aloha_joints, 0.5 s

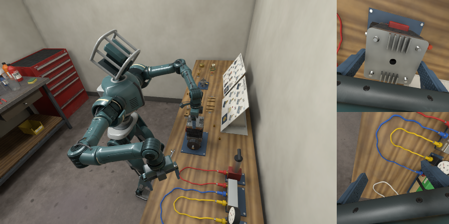R joints 124 75 -112 88 -84 95 -113, 453 -484 309, 12 -1 -99, 82 57 9, 110. L joints 103 11 -105 78 105 -80 65, 501 12 213, 0 0 -100, -2 100 0, 104. Torso joints 429. Base. Camera 634 -824 992, -27 73 -63, 96 28 -9
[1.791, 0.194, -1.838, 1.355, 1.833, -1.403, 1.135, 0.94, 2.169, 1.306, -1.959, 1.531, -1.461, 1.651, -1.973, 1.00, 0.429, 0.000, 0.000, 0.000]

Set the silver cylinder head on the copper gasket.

[1.783, 0.188, -1.841, 1.351, 1.826, -1.399, 1.137, 0.85, 2.169, 1.307, -1.959, 1.531, -1.461, 1.651, -1.973, 1.00, 0.429, 0.000, 0.000, 0.000]
